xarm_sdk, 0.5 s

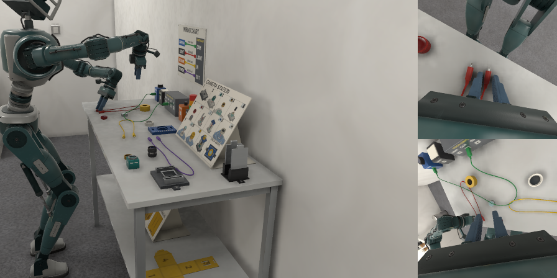R 505 -141 236, 0 43 -90, 1 -90 -43, 24. L 339 79 18, -48 -15 -87, -29 96 -1, 22. Base. Camera 68 -2061 572, 38 87 -32, 92 -39 4
right.set_servo_cartesian([505.2, -141.0, 236.2, -154.5, -0.4, 0.3])
right.set_gripper_position(183)
left.set_servo_cartesian([338.7, 79.3, 17.7, -179.4, -30.0, -163.6])
left.set_gripper_position(168)
base.move(0.0, 0.0, 0.0)

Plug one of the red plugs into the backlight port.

right.set_servo_cartesian([505.0, -141.0, 235.9, -154.5, -0.4, 0.3])
left.set_servo_cartesian([338.7, 79.2, 17.9, -179.4, -29.9, -163.6])
left.set_gripper_position(0)
